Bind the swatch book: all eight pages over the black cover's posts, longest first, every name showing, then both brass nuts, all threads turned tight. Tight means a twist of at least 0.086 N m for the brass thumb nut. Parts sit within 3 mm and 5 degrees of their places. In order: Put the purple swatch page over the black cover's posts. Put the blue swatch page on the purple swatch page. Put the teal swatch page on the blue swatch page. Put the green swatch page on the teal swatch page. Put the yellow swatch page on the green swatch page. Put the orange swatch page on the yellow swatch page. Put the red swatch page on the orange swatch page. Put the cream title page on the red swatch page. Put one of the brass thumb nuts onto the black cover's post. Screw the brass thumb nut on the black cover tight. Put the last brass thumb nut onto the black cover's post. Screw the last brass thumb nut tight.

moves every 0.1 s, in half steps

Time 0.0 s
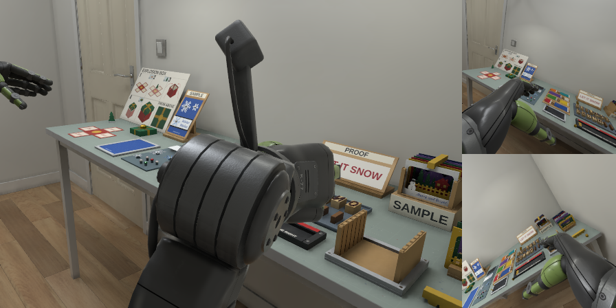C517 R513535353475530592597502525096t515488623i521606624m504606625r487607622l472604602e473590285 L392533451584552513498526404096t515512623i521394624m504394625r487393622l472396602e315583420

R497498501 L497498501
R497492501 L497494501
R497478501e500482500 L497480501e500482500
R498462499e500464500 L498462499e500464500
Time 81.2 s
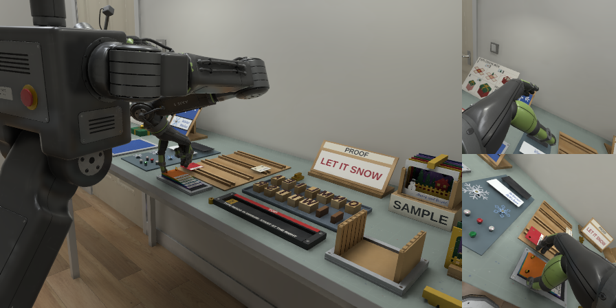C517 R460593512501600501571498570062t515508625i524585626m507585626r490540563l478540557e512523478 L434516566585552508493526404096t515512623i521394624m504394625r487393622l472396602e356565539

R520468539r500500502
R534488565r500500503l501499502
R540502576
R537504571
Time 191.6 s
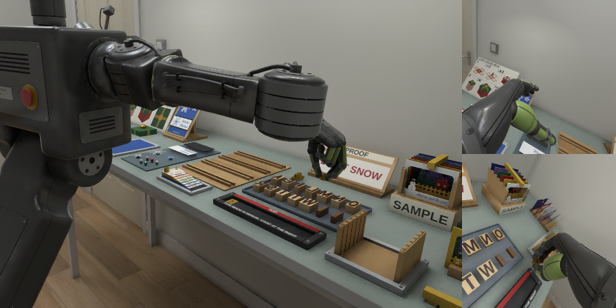C517 R553569443501600500592499461006t515538624i524559626m506559625r490542556l478542551e522521376 L435516566585552508493526404096t515512623i521394624m504394625r487393622l472396602e356565539

R433508585501476501500
R431510584501476501500
R428510584500476500500
R427512582500476500500
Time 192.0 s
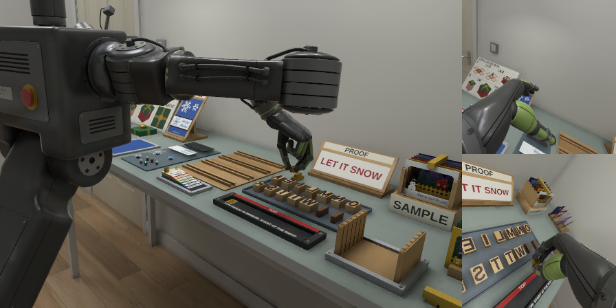C517 R540572459501600500597500476006t515538624i524559626m506559625r490542556l478542551e531515394 L435516566585552508493526404096t515512623i521394624m504394625r487393622l472396602e356565539

R427512582501474501500i498490496r500501499e526472602
R425510581501474501500
R421508577500474500500
R417510573500474500500
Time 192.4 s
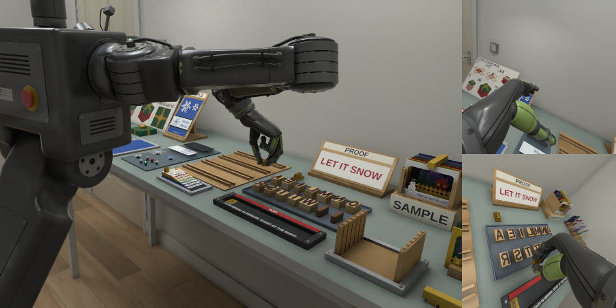C517 R522575479500600500600500497006t514537624i524558625m506559625r490543556l478542551e536509417 L435516566585552508493526404096t515512623i521394624m504394625r487393622l472396602e356565539

R414512570501474501500
R413512566501474501500
R410510560500474500500
R407510557500474500500
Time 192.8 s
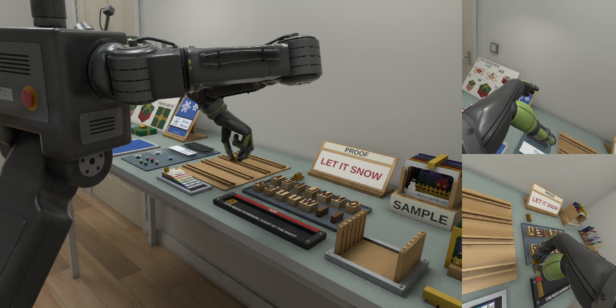C517 R504578494500600500599500517006t514537624i524558625m506559625r490543556l478542551e533509442 L435516566585552508493526404096t515512623i521394624m504394625r487393622l472396602e356565539

R406510553501474501500
R404512549501474501500e454496601
R403510547500474500500e440480604
R403510547500476500500e431484598
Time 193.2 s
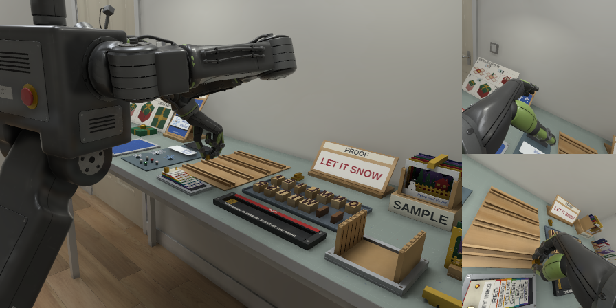C517 R483581506500600500594500535006t514537624i524558625m506559625r490543556l478542551e523508465 L435516566585552509493526404096t515512623i521394624m504394625r487393622l472396602e355565539

R407510546500476500500e437502581
R415508540501478501500
R434508530501482501500
R453508521501488501500
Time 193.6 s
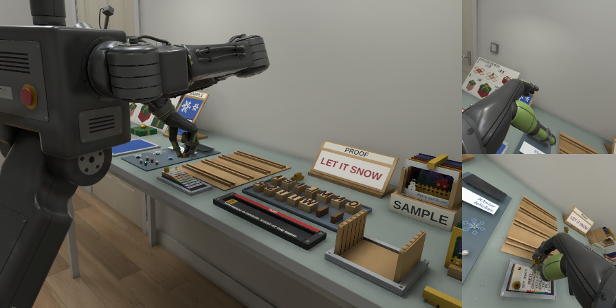C517 R465583514500600500587500550006t514537624i524558625m506558625r490543556l478542551e510509480 L434516566585552508494526404096t515512623i521394624m504394625r487393622l472396602e355565539

R473508513501492501500
R487510504
R497510500500498500500
R499510499
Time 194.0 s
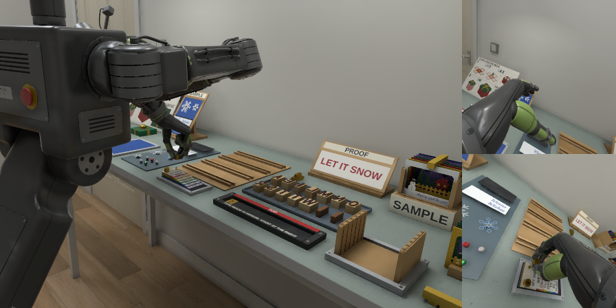C517 R461585517500600500585500553006t514537624i524558625m506558625r490543556l478542551e507511483 L434516566585552508493526404096t515512623i521394624m504394625r487393622l472396602e355565539

hold
hold
hold
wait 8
R501500496
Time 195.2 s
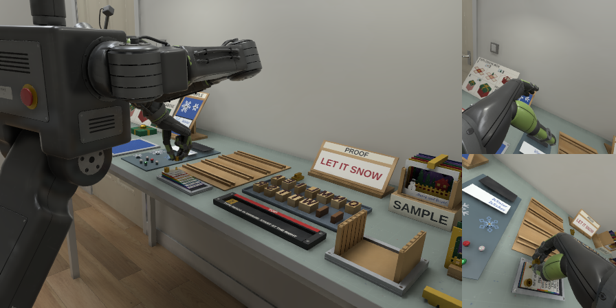C517 R460586517500600500585500553006t514537624i524558625m506558625r490543556l478542551e507512483 L434516566585552508493526404096t515512623i521394624m504394625r487393622l472396602e355565539

R503500494
hold
hold
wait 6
R499506496503500500500
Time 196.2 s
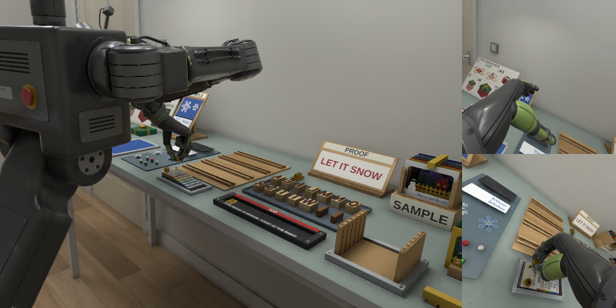C517 R461587516500600500585500553006t514537624i524558625m506558625r490543556l478542551e507512483 L434516566585552508493526404096t515512623i521394624m504394625r487393622l472396602e355565539

R496512493504500499500
R496512493
R499508496501500499500
R499506496
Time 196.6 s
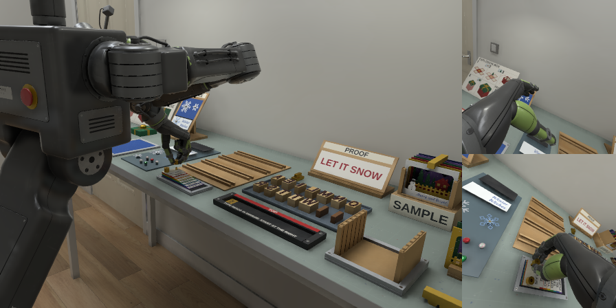C517 R460589516501600502585498553006t514537624i524558625m506558625r490543556l478542551e506514484 L434516566585552508493526404096t515512623i521394624m504394625r487393622l472396602e355565539

R499504496503500500500
R499502496
R500500497
hold
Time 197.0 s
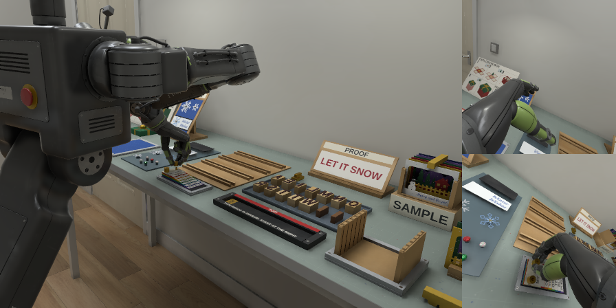C517 R460590516501600503585498553006t514537624i524558625m506558625r490543556l478542551e506515484 L434516566585552508493526404096t515512623i521394624m504394625r487393622l472396602e355565539

hold
Rt502513496
hold
hold
hold
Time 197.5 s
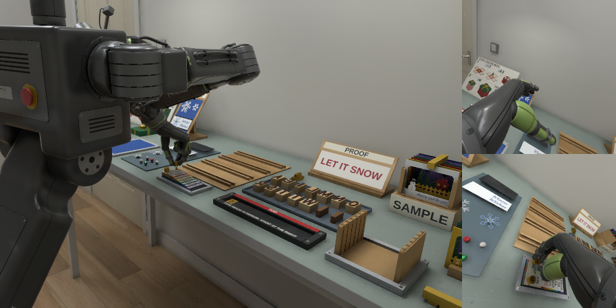C517 R460590516501600503585498553006t514537624i524558625m506558625r490543556l478542551e506515484 L434516566585552508493526404096t515512623i521394624m504394625r487393622l472396602e355565539

hold
R500500497
R500502497
R500504497
R500504497
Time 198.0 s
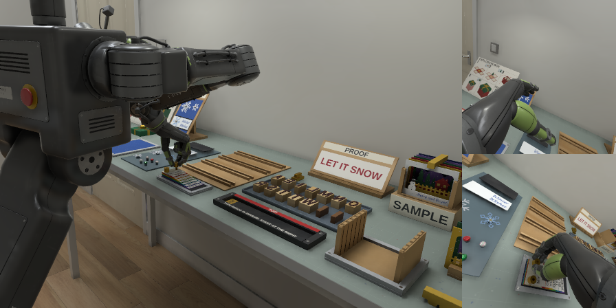C517 R460591516501600503585497553006t514537624i524558625m506558625r490543556l478542551e506515484 L434516566585552508493526404096t515512623i521394624m504394625r487393622l472396602e355565539

R500504497
R500504497
R500504497
R500498497
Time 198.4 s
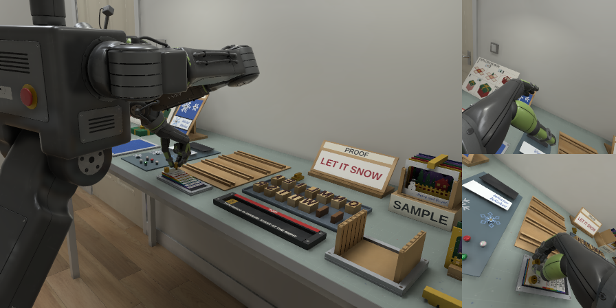C517 R460592516501600503585497553006t514537625i524557625m506558625r490543556l478542551e505516484 L434516566585552508493526404096t515512623i521394624m504394625r487393622l472396602e355565539

hold
hold
hold
hold
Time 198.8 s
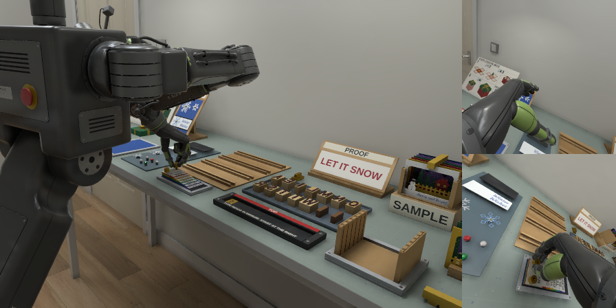C517 R460591516501600503585497553006t514537625i524557625m506558625r490543556l478542551e505515484 L434516566585552508493526404096t515512623i521394624m504394625r487393622l472396602e355565539

Rt504514495
hold
hold
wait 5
R503498497
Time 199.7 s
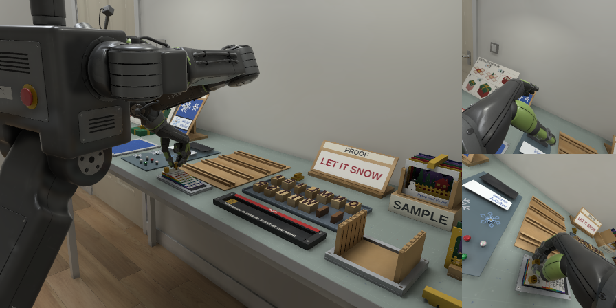C517 R460591516501600503585497553006t514537624i524558625m506558625r490543556l478542551e506515484 L434516566585552508493526404096t515512623i521394624m504394625r487393622l472396602e355565539

hold
R503500497
R501502499
R500502497
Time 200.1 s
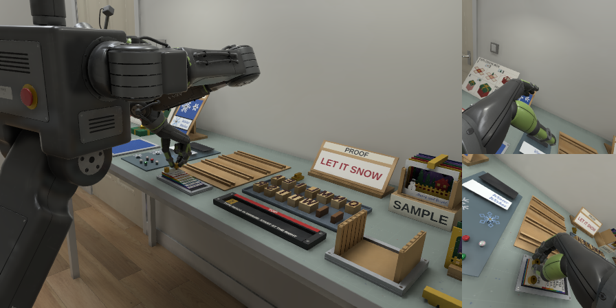C517 R460592516501600503585498553006t514537624i524558625m506558625r490543556l478542551e506516484 L434516566585552508493526404096t515512623i521394624m504394625r487393622l472396602e355565539

R500502497
hold
hold
R500498497500504500500
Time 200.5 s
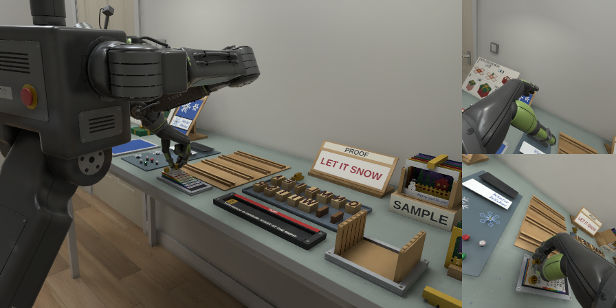C517 R460592516501600503585498553006t514537624i524558625m506558625r490543556l478542551e506516484 L434516566585552508493526404096t515512623i521394624m504394625r487393622l472396602e355565539

R500498500497530500500
R500498500494560503500
R500498500497584503500e459494530
R500498500500602500500e446470534 Le500500500
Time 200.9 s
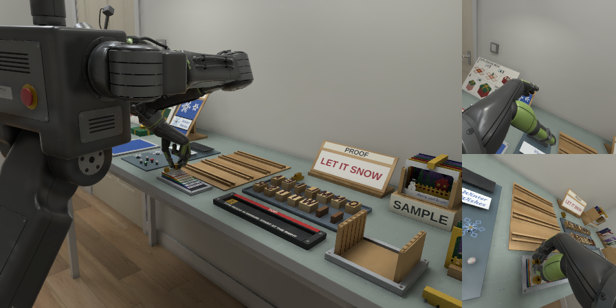C517 R460592516500600500599500516006t514537624i524558625m506558625r490543556l478542551e500517488 L435516566585552508493526404096t515512623i521394624m504394625r487393622l472396602e355565539

R500498500501608499500e458482526 Le500500500
R500498500500610500500e472492514
R501498499500610500500
R501498499501610501500e504518499
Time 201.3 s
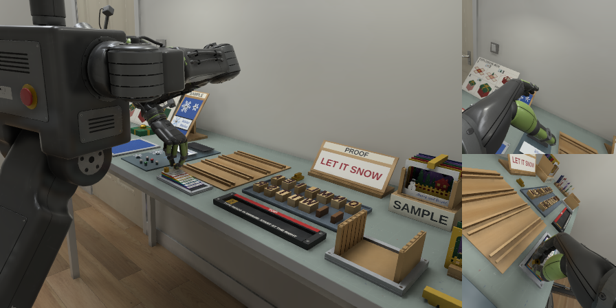C517 R460592516501600500579500439006t514537624i524558625m506558625r490543556l478542551e494516492 L434516566585552508493526404096t515512623i521394624m504394625r487393622l472396602e355565539

R501498499501608501500
R501498499500606500500
R500498497500592500500
R500498497501572501500
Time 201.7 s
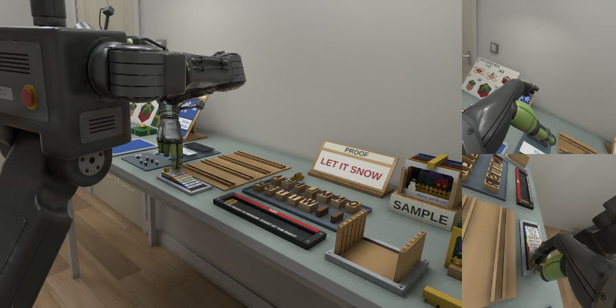C517 R460592516500600500514500401006t514537624i524558625m506558625r490543556l478542551e498520489 L435516566585552508493526404096t515512623i521394624m504394625r487393622l472396602e356565539

R499498499501542501500
hold
hold
R499498499500494500500t502510497i498493498m500496499
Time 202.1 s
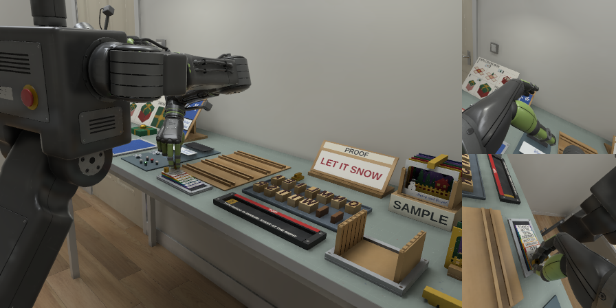C517 R460592517500600500495500400006t515537624i524558625m506558625r490543556l478542551e501521487 L435516566585552508493526404096t515512623i521394624m504394625r487393622l472396602e356565539

R500498497500484500500t501503499i499497499m500499499
R499498496500460500500t500499500i500501500m500501500
R499496496501436499500t500497500i500503500m500503500
R499496496501416499500t499496500i500505500m500505500
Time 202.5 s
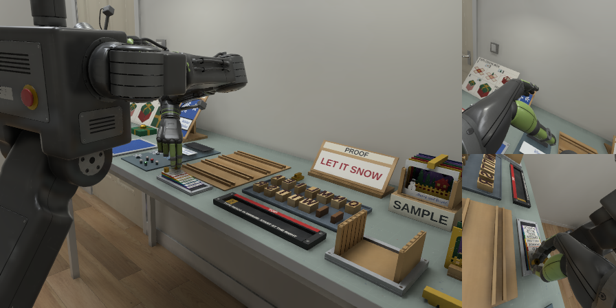C517 R460592516500600500522500402011t515534625i524560626m506559625r490543556l478542551e498520489 L435516566585552508493526404096t515512623i521394624m504394625r487393622l472396602e355565539

R501498496500402500500t499494499i500505499m500506500r500500503l500498504
R501498496500394500500t500496500i500502500m500503501r500499503l500499503
R503498494500394500500m500501500r500498507l501498506
R503498497500394500500r500499503l501499504e496462501
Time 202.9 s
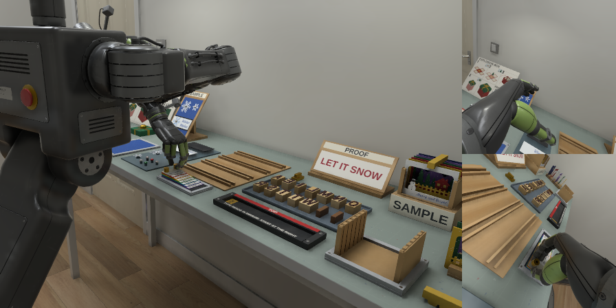C517 R460592516500600501583500445020t515529624i524564626m506564625r490541560l478540554e494515492 L434516566585552508493526404096t515512623i521394624m504394625r487393622l472396602e356565539

R503498497499394499500r500500502l500500503
R501498496499394499500r500500502l500500502
R501498496500396500500
R503498497499396501500r500500502e548490469
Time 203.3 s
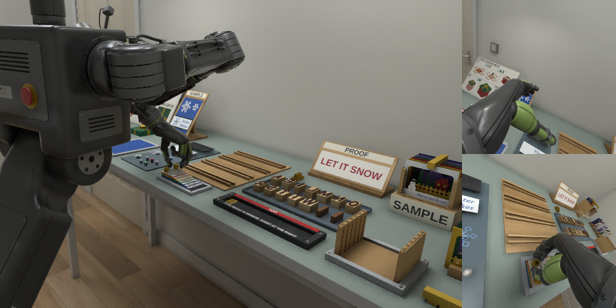C517 R460592516500600500598500521020t515529625i524564626m506564625r490541563l478539558e497506490 L434516566585552508493526404096t515512623i521394624m504394625r487393622l472396602e355565539

R503498497499396501500r500500502l501500501e572518453
R500500497500410500500e575524450
R500498497503430500500
R500498497500460500500r500499501e528498474
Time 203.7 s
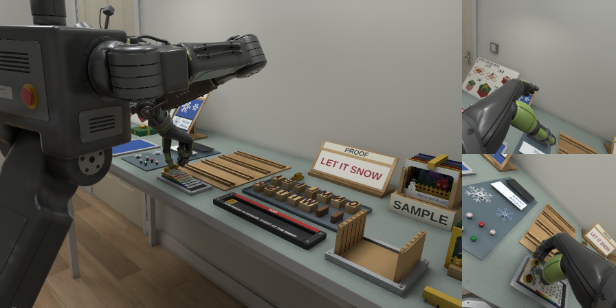C517 R460592516500600500568500574020t515529625i524564626m506564625r490541565l479539559e510509480 L435516566585552508493526404096t515512623i521394624m504394625r487393622l472396602e355565539

R499496499500486500500
R499498499
hold
hold
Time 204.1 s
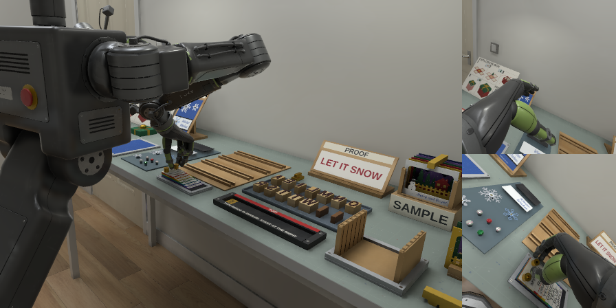C517 R460592516500600500558500581020t515529625i524564626m506564625r490540566l479539559e511509479 L434516566585552508493526404096t515512623i521394624m504394625r487393622l472396602e355565539

hold
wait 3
Rt500506500i500494500m500496501
hold
Rt500506500i500494500m500495500
